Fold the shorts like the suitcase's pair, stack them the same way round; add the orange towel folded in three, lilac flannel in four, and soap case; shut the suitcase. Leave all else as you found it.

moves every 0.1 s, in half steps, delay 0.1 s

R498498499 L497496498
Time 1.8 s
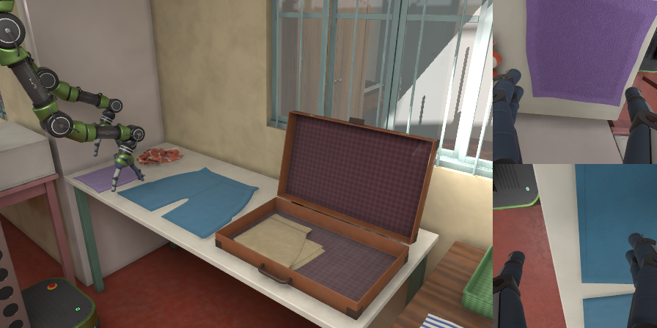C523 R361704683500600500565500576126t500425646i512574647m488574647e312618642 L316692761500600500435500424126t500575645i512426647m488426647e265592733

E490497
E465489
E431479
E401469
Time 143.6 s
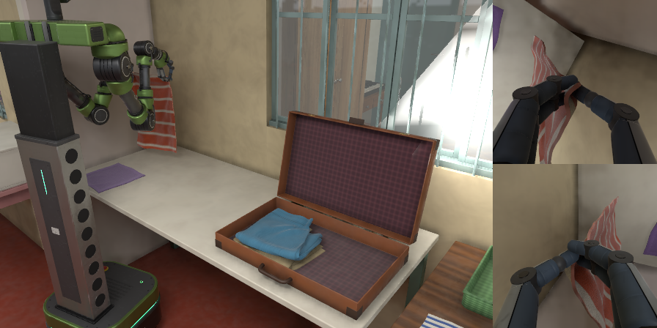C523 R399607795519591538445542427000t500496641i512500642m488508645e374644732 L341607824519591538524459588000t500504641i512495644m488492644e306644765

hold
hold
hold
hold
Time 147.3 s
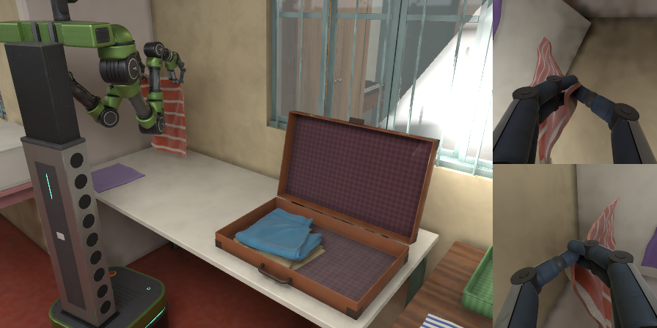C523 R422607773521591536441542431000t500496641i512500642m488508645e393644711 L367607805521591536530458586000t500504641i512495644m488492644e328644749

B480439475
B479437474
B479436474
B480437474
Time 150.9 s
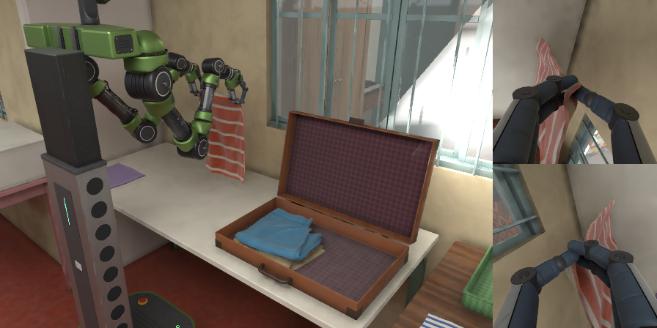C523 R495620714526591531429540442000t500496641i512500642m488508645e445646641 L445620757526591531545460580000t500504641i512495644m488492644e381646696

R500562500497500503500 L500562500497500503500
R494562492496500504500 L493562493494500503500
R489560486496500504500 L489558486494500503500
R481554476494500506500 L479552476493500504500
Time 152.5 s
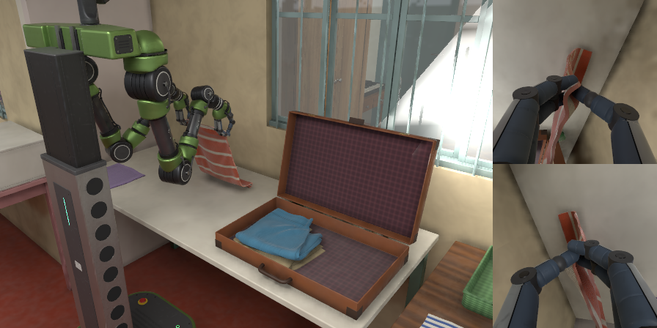C523 R476651691516597518425523438000t500497640i512500642m488509645e430661613 L426651734515597518549477584000t500504641i512495644m488492644e356661676

R466538458494500506500 L464538459494500506500
R467538459494500506500 L467538459494500506500
R466540461494500506500 L467540459493500504500
R466540461494500506500 L466540461493500504500
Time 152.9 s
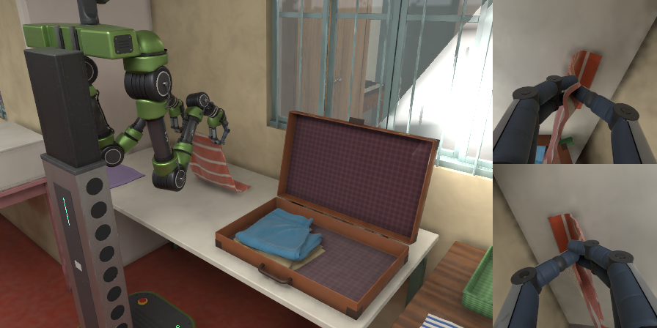C523 R470659684512598514424519437000t500497640i512500642m488509645e425663604 L420659727512598515549481585000t500504641i512495644m488492644e348663670

R466540461494500506500 L466540461493500504500
R467540459494500506500 L466540461494500506500
R467540459493500504500 L466540461494500506500
R467542459493500504500 L466540461494500506500
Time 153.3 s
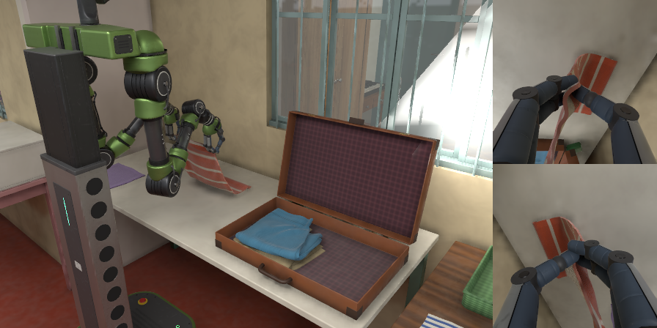C523 R463667676509599510424513437000t500497640i512500642m488509646e421664594 L413667719509599510550487586000t500504641i512495644m488492644e339664665

R466542461 L466540461494500506500
R466542461496500504500 L467542459493500504500
R466542461494500506500 L469542461
R467542462494500506500 L467542462494500503500
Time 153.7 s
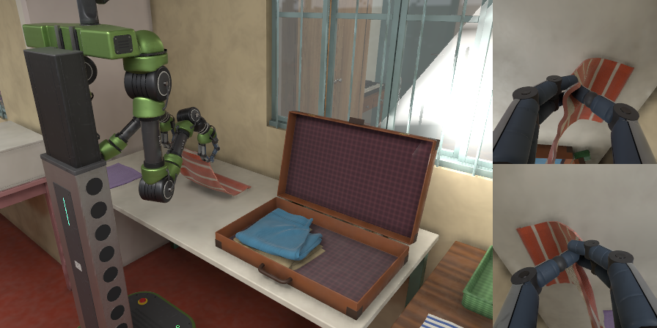C523 R458674670507600507423510436000t500497640i512500642m488509646e418664584 L408674713506600507550491586000t500504641i512495644m488492644e329664660

R469542461494500506500 L467542462496500504500
R469542461496500504500 L467544462494500506500
R469542463496500504500 L469542463494500506500
R473536468496500504500 L473536468
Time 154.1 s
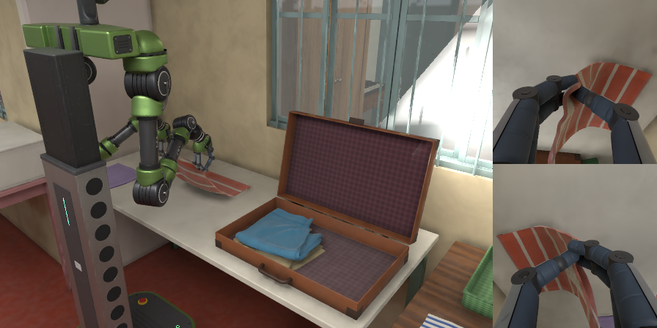C523 R452683663503600504423505436000t500497640i512500642m488509646e415662574 L401683706503600504550495586000t500504641i512495644m488492644e320662656

R480526475 L479526476497500503500
R489514486 L489516486
R494506494 L494506494
hold
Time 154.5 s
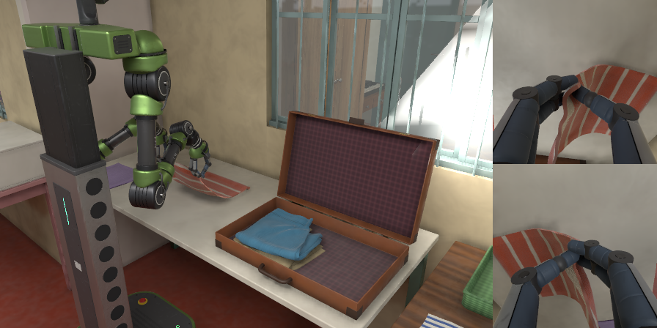C523 R450685660502600503423504436000t500497640i512500642m488509646e415661569 L399686704502600503550496586000t500504641i512495644m488492644e316661654

hold
hold
hold
B491500500
B477500500
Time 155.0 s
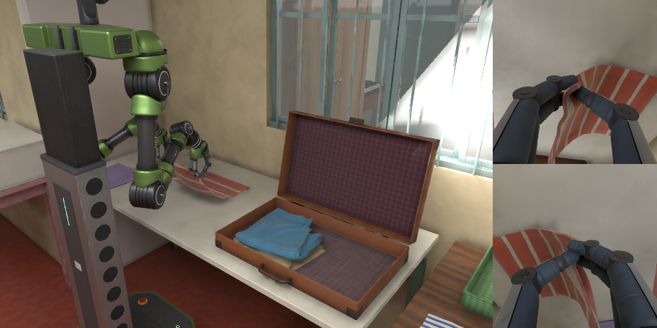C523 R450686660502600503423503436000t500497640i512500642m488509646e414661569 L399686703502600503550497586000t500504641i512495644m488492644e315661653

B463500500
B458500500
B463500500
B478500500
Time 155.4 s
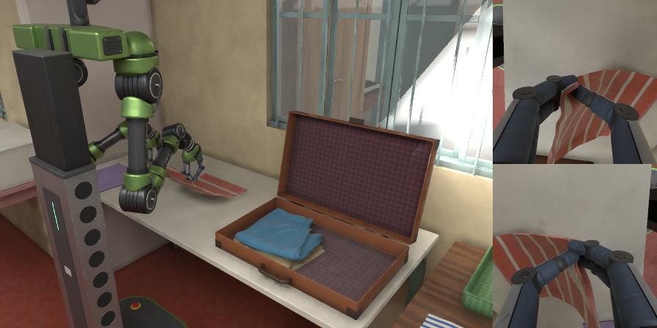C523 R439685648502600503423504436000t500497640i512500642m488509646e403661556 L388685691502600503550496586000t500504641i512495644m488492644e304661641

hold
hold
hold
hold
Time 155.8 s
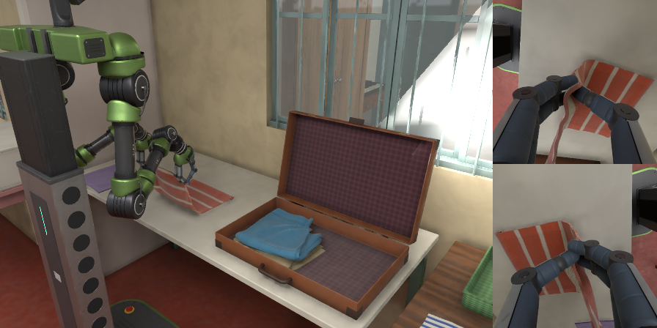C523 R439686647502600503423503436000t500497640i512500642m488509646e402661556 L388686690502600502550497586000t500504641i512495644m488492644e304661640

R491494489499500499500
hold
hold
hold
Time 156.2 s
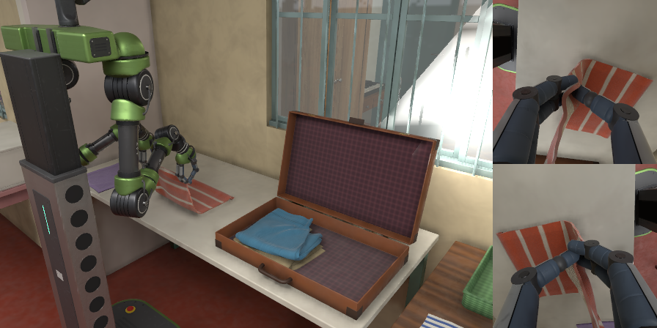C523 R437685645503600502423504436000t500497640i512500642m488509646e403661555 L386685689502600503550496586000t500504641i512495644m488492644e303661640

hold
hold
hold
hold
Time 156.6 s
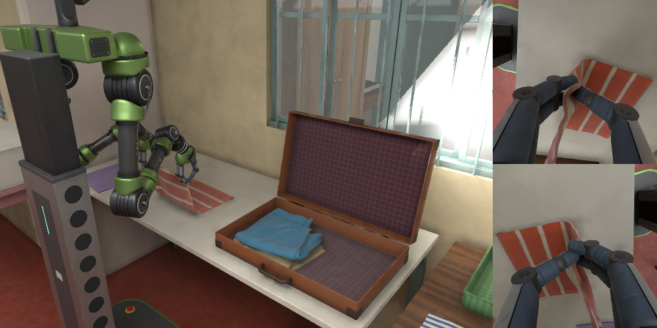C523 R438686646502600502423503436000t500497640i512500642m488509646e403661556 L387686689502600503550497586000t500504641i512495644m488492644e303661640

hold
hold
hold
R506490506501500499500 L506490506501500499500
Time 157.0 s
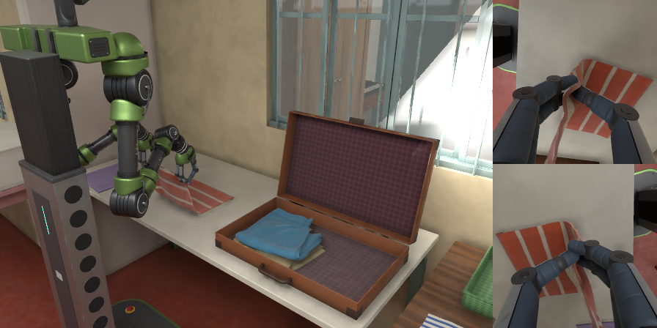C523 R438685646502600502423503436000t500497640i512500642m488509646e403661556 L387685689502600503550496586000t500504641i512495644m488492644e303661640

R511478514503500497500 L511478514
R520464522504500496500 L520464522504500496500
R526454531506500497500 L526454531506500494500
R530448535507500496500 L530448535507500496500
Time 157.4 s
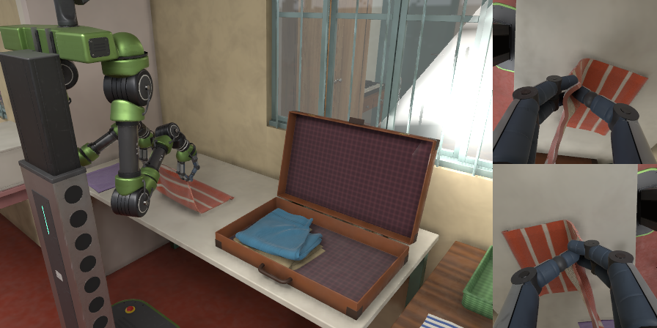C523 R440681649504600504423506436000t500497640i512500642m488509646e404663561 L389681692504600504550494586000t500504641i512495644m488492644e308662642

R531446537506500494500 L531446537507500496500
R531446537507500493500 L531446537507500496500
R531446537506500494500 L531446537506500494500
R531444537508500494500 L531444537506500494500
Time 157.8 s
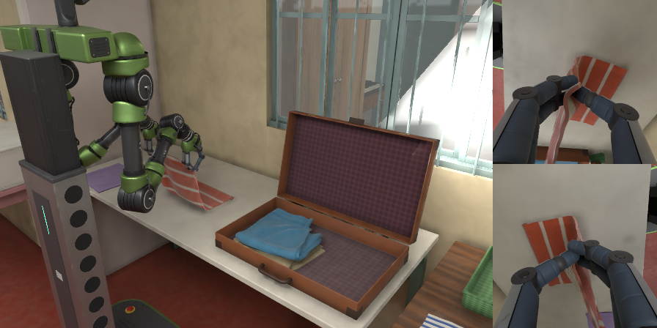C523 R446672656507599508424510436000t500497640i512500642m488509646e406664572 L395672699507599508550489586000t500504641i512495644m488492644e319664646

R531444537507500496500 L531444537506500494500
R531446537508500494500 L531446537508500494500
R531446537506500494500 L530446535508500494500
R530446535506500494500 L530446535506500494500
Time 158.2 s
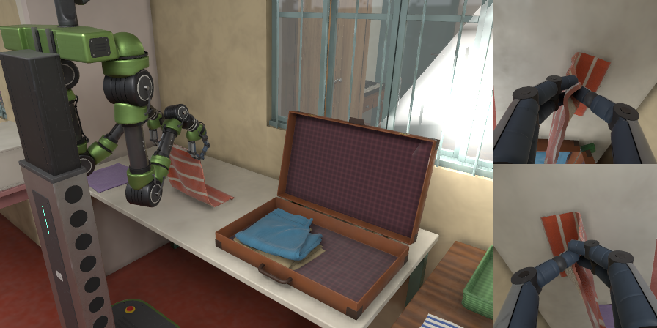C523 R452662663510599512424516437000t500497640i512500642m488509646e410664583 L401662706510599512550484585000t500504641i512495644m488492644e330664652

R530446535506500494500 L531446537506500494500
R530446535507500493500 L531446537506500494500
R531446537507500493500 L531444537508500494500
R531446537508502494500 L530444535507500493500
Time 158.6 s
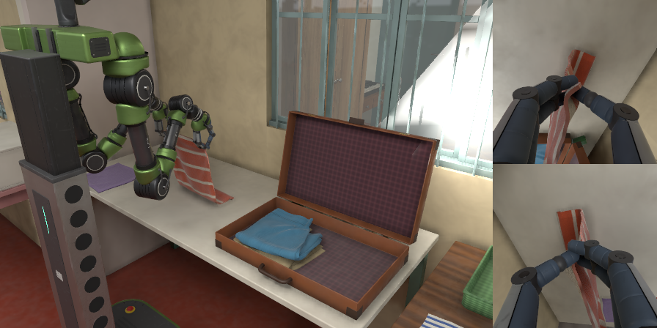C523 R458653670514598516425521438000t500497640i512500642m488509646e415662594 L407653713513598516549480585000t500504641i512495644m488492644e340662659

R530446535507502496500 L530446535506500494500
R530446535506500494500 L530446535506500494500
R531446537506500494500 L531446537507500496500
R531446537506500494500 L531446537507500496500
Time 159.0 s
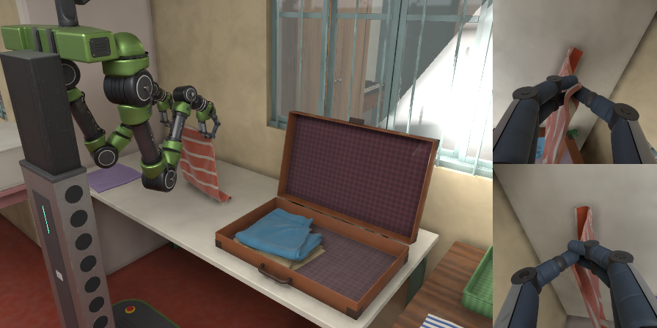C523 R465642677517596520425526439000t500497640i512500642m488509646e420659605 L414642721517597520548474584000t500504641i512495644m488492644e350659665

R531446537507500496500 L531446537507500496500
R531446537508500494500 L531446537507500493500
R531448537507500493500 L530448538507500493500
R531450539507500493500 L531448539507500493500
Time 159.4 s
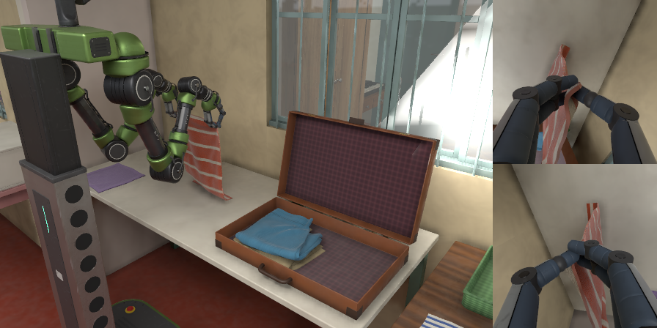C523 R470634684520595523426530440000t500497640i512500642m488509646e425655615 L419634727520595523547470583000t500504641i512495644m488492644e358655672

R531450539506500494500 L533450538506500494500
R533450541507500496500 L534452539506500494500
R536452541507500496500 L536452541507500496500
R536454541506500494500 L534452542507500496500
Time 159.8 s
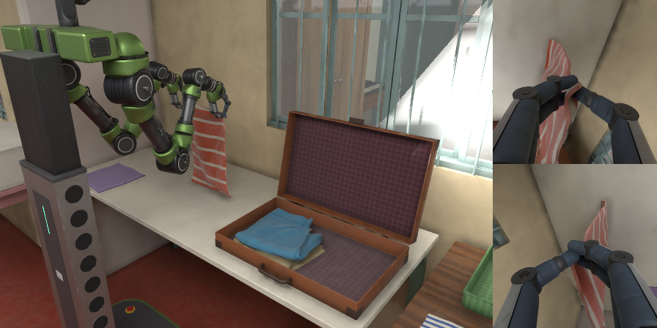C523 R476625691523594527427534441000t500497640i512500642m488509646e430649623 L426625735523594526546466582000t500504641i512495644m488492644e366649678

R536454541506500494500 L534452542507500493500
R536454541506500494500 L534454542507500493500
R536454544508500494500 L537456542506500494500
R536456544508500494500 L537456542506500494500
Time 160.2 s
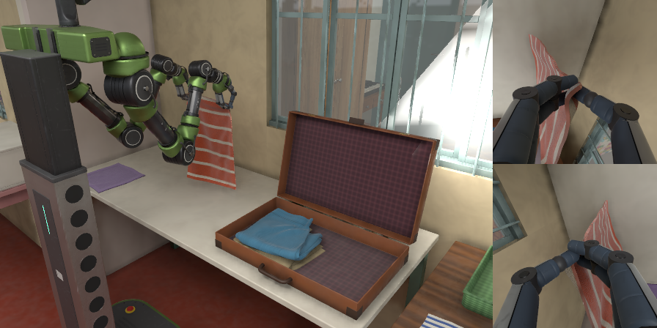C523 R483617699525592530428538442000t500497640i512500642m488509646e435643630 L433617743526592530545461580000t500504641i512495644m488492644e372643684

R537460542506500494500 L536460541506500494500
R531466534504500496500 L530466535
R523472525504500496500 L523474528506500497500
R511482514 L513482515
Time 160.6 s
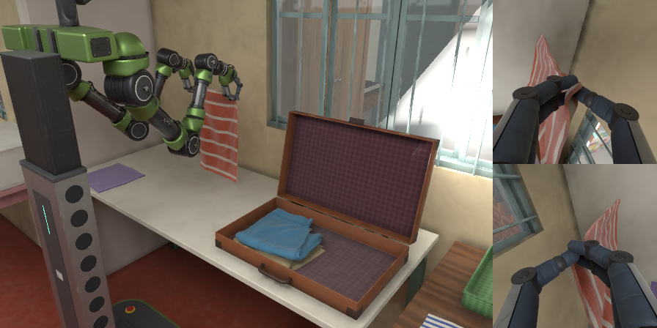C523 R490610707528590533429543444000t500497640i512500642m488509646e439638635 L440610751528590533544458579000t500504641i512495644m488492644e377637688

hold
hold
hold
hold
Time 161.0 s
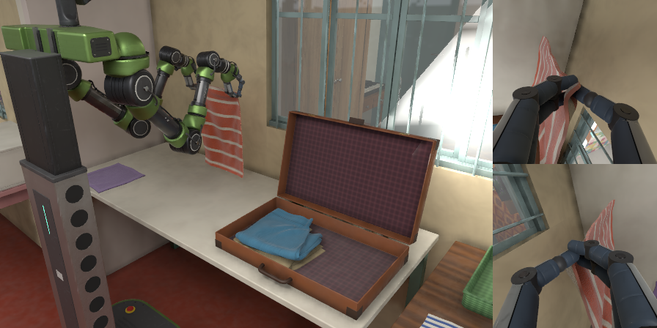C523 R491609708529590534430544444000t500497640i512500642m488509646e439637636 L440609752528590534544456579000t500504641i512495644m488492644e377637689

hold
hold
R499498499
hold
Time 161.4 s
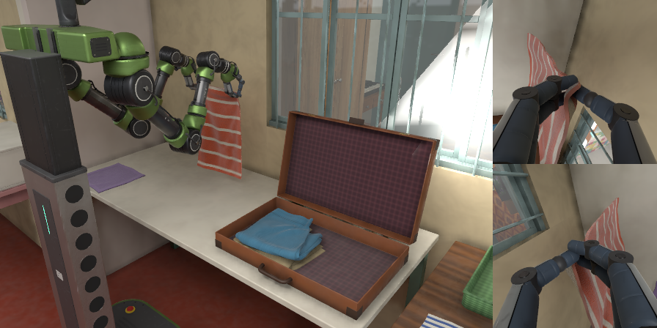C523 R491609708529590534430544444000t500497640i512500642m488509646e439637636 L440609752528590534544456579000t500504641i512495644m488492644e377637689

L497498497
R494502494499500501500 L494502494
R489506489 L490506487497500500500
R483512480497500503500 L481512479496500501500
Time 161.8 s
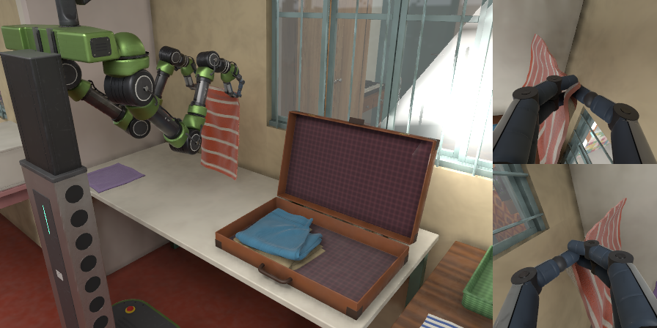C523 R491609708528590533429543444000t500497640i512500642m488509646e439637636 L440609751528590534544456579000t500504641i512495644m488492644e377637688

R474518472497500503500 L476518470496502501500
R470522465496500504500 L470522465496502504500
R469524463496500504500 L469522463496500504500
R470524462496500504500 L469522463496500504500
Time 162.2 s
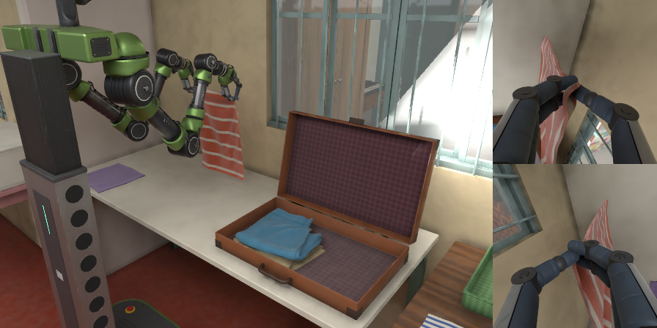C523 R486613703527591531429541443000t500497640i512500642m488509646e436641632 L436613746527591531545459579000t500504641i512495644m488492644e374641686

R469522463496500504500 L469522463494500503500
R467522462494500503500 L469522461494500503500
R467520462494500503500 L469522461496500504500
R467522462494500506500 L467522462496500504500
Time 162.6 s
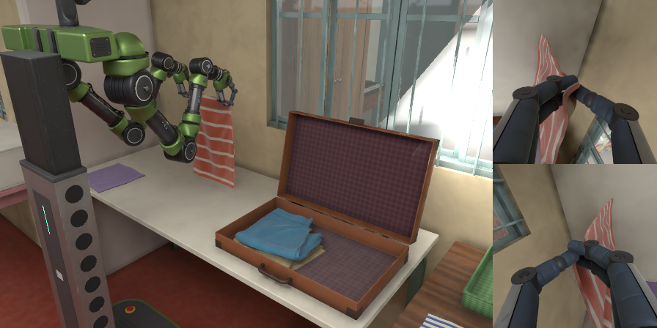C523 R481617697525592529428537442000t500497640i512500642m488509646e433645628 L430617740525592528546463581000t500504641i512495644m488492644e370645682

R469522463496500504500 L469522463496500504500
R469526463494500506500 L469524463494500506500
R470526465 L470526465494500506500
R470528465493500504500 L470528465494500506500
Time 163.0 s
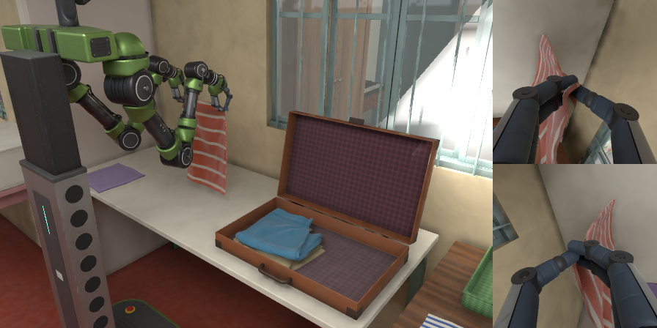C523 R475622690522594526427533441000t500497640i512500642m488509646e430649624 L424622733522594526547467582000t500504641i512495644m488492644e366649678

R471528466493500504500 L471530466493500504500
R471530466494500506500 L471530466493500504500
R471530466494500506500 L471530466
R471532466496500504500 L473530468496500504500
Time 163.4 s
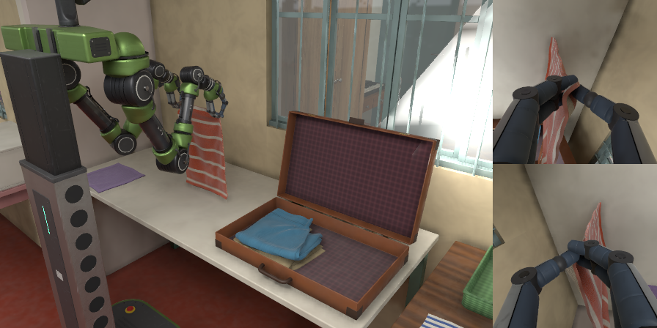C523 R470628684519596523426529440000t500497640i512500642m488509646e427653619 L419628727520596522548471583000t500504641i512495644m488492644e362652674

R473532468494500503500 L473532468494500506500
R473532468496500504500 L473534468494500506500
R474532469494500506500 L473534468494500506500
R474534469494500506500 L474534469496500504500
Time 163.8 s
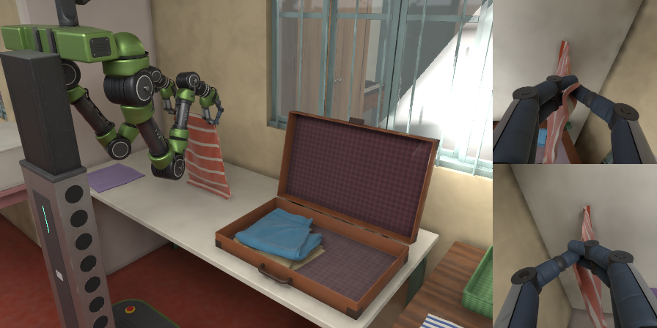C523 R466633679517596520425526439000t500497640i512500642m488509646e423656612 L415633722517597520549474584000t500504641i512495644m488492644e356656670

R474536469493500504500 L474534469494500503500
R474536469494500503500 L474536472494500503500
R473536471496500504500 L473536471496500504500
R474536472496500504500 L476536470494500506500
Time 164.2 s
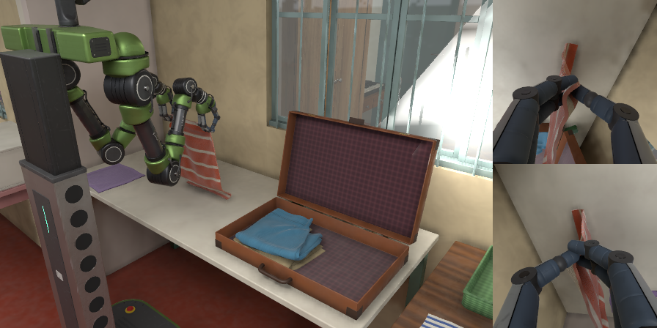C523 R461641673514598516424521438000t500497640i512500642m488509646e420659605 L410641716515598516549479584000t500504641i512495644m488492644e350659665

R474536472496500504500 L476536470
R476536470494500503500 L476536470494500503500
R476536470496500504500 L474538472496500504500
R476536470496500504500 L474536472494500506500
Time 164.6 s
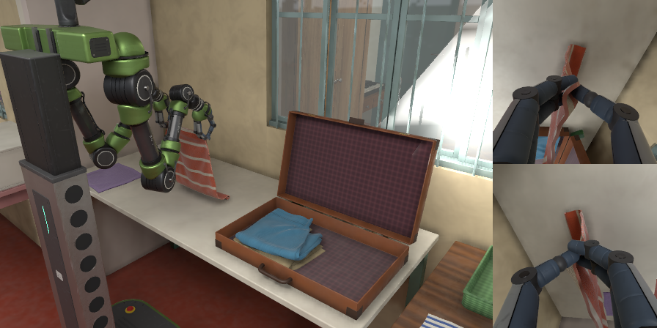C523 R456647668511598513424517437000t500497640i512500642m488509646e416662597 L406648711512598513550483585000t500504641i512495644m488492644e343662660

R476538470496500504500 L476538470
R476538470496500504500 L476538470494500503500
R476538470496500504500 L476538470494500503500
R474536472496500504500 L476536470496500504500
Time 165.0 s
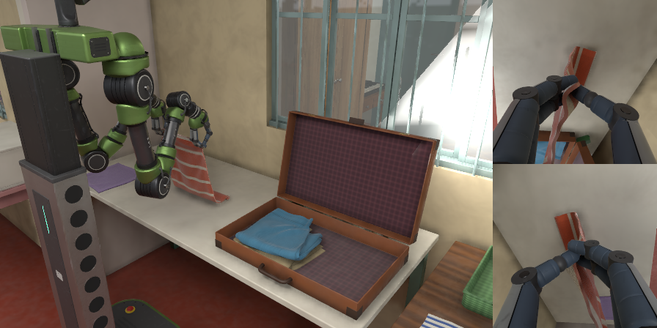C523 R452655663509599511424514437000t500497640i512500642m488509646e412663589 L401655706510599510550486586000t500504641i512495644m488492644e335663655

R476536473 L476538470497500503500
R477538472496500501500 L476538473497500503500
R476538470494500503500 L476538473497500503500
R476538470 L477538472496500504500
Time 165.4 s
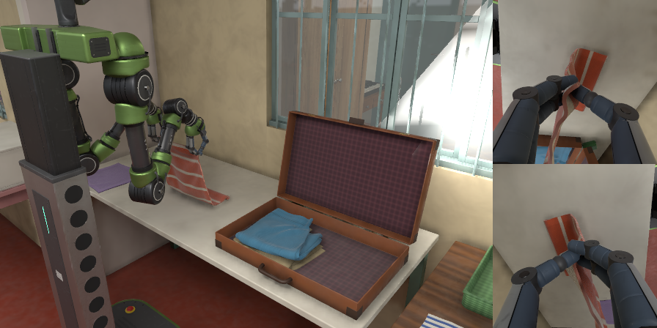C523 R448661659507599509423511437000t500497640i512500642m488509646e409664580 L398661702508599509550489586000t500504641i512495644m488492644e326664650

R476538473496500504500 L476538470
R477540472 L477538472494500503500
R476540473497500503500 L477538472
R477540472497500503500 L477540472496500501500
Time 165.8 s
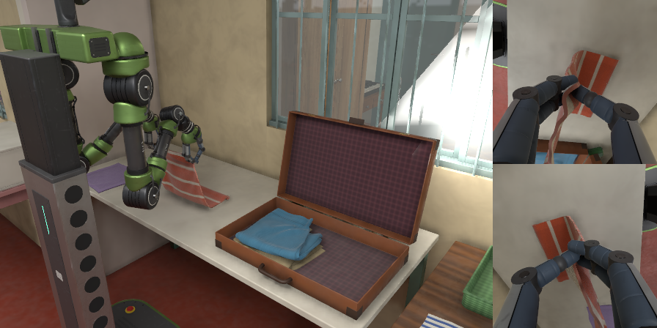C523 R444668654505600506423508437000t500497640i512500642m488509646e406664571 L394668697506600506550492586000t500504641i512495644m488492644e318664646

R476538473496500504500 L477540472497500503500
R477538472496500504500 L476540473496500504500
R479540473 L477540475496500504500
R481536476497500503500 L479536476
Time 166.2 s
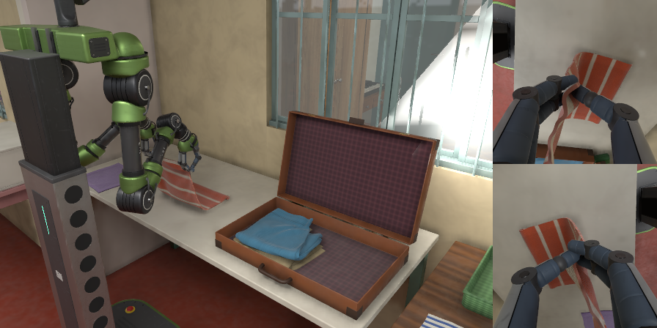C523 R440676648503600504423505436000t500497640i512500642m488509646e404663562 L389676691503600503550496586000t500504641i512495644m488492644e310663642

R483528480 L483528480
R489518486 L489518486499500501500
hold
hold
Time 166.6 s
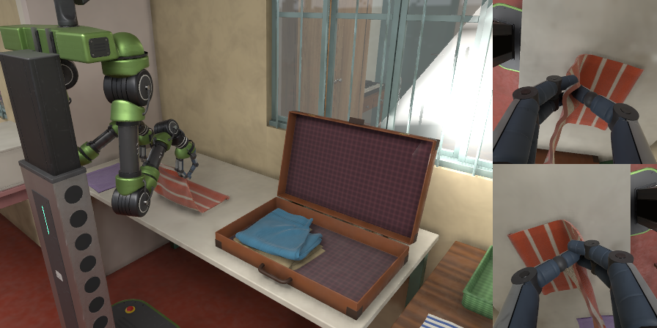C523 R437680646502600503423503436000t500497640i512500642m488509646e403662557 L387680689503600502551497586000t500504641i512495644m488492644e305662641

hold
hold
hold
hold
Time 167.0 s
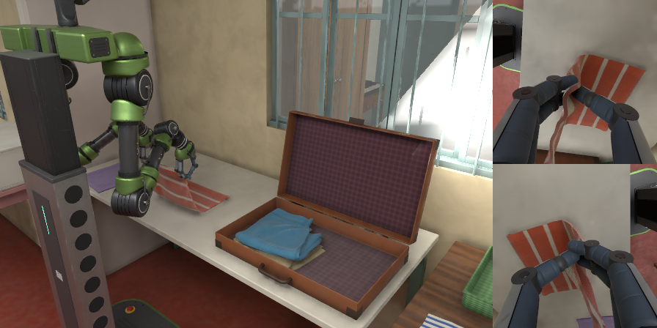C523 R438680646502600503423503436000t500497640i512500642m488509646e403662557 L387680689502600502551497586000t500504641i512495644m488492644e306662641

hold
R499496499 L499496499
R499488499e501490504 L499488499e500488500
R499472499e501474504 L499474499e499472499
R499456499e501460504 L499456499e500458500
R499442499500500500500e501454507 L499442499e504454501
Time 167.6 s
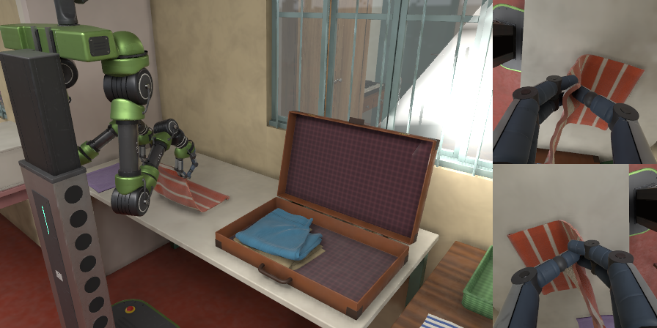C523 R437676646502600503423503436000t500497640i512500642m488509646e403658558 L387676689502600502551497586000t500504641i512495644m488492644e306658641

R499440499e501452507 L499440499e506452503
R499446499e501452504 L499446499e503452500
R499452499e501452501 L499450499e500452500
R499454499e500452500 L499452499e500452500
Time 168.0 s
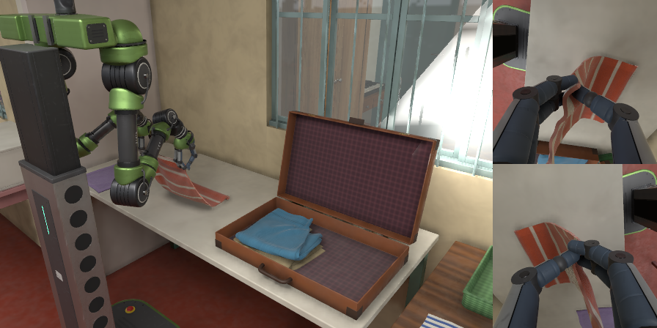C523 R437667646502600503423503436000t500497640i512500642m488509646e403650559 L387667689503600502551497586000t500504641i512495644m488492644e306650641

R499450499e501452501 L499450499e500452500
R499450499e500452503 L499452499e500452500
R499452499e500452500 L499454499e500452500
R499454499e500452500 L499454499e500452500
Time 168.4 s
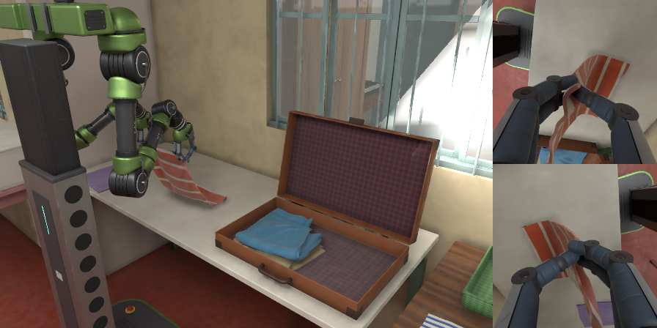C523 R437657646502600503423503436000t500497640i512500642m488509646e403641559 L387657689502600502551497586000t500504641i512495644m488492644e306641641

R499458499e500452497 L499458499e497452497
R499470499e499454493 L499468499e494454497
hold
hold
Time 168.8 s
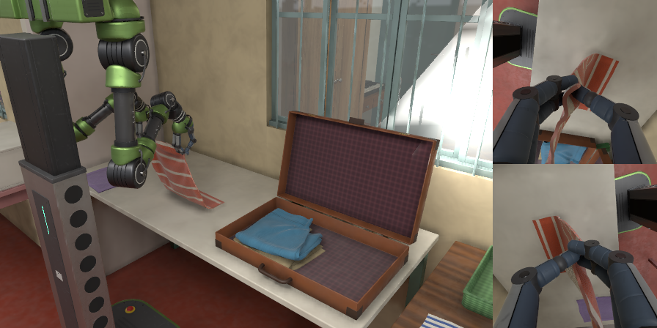C523 R437652646502600503423503436000t500497640i512500642m488509646e403633558 L387652689502600502551497586000t500504641i512495644m488492644e305633641

hold
hold
L500498500
hold
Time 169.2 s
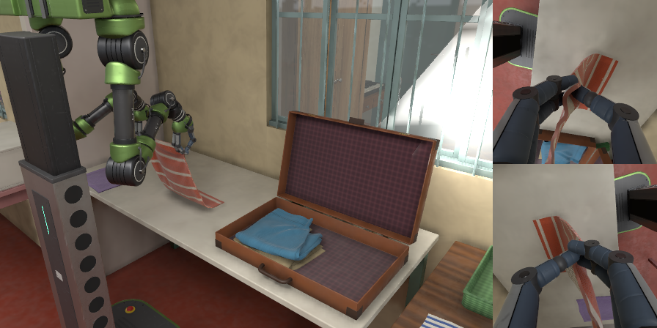C523 R437652646502600503423503436000t500497640i512500642m488509646e403633558 L387652689502600502551497586000t500504641i512495644m488492644e305633641

hold
R501490501 L500492500
R503482503 L503482503
R507470507501500499500 L506470508501500499500
